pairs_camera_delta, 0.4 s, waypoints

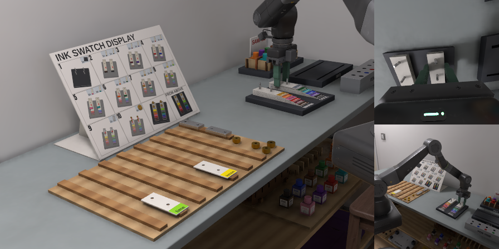R 320 -148 1728, 4 93 37, 70 -29 65, 39. Base. Camera 566, -4 -93 -37

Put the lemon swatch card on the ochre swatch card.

position x=+0 y=-2 z=-1 grip=+15 | base forward=+0 left=+0 turn_left=+0.0
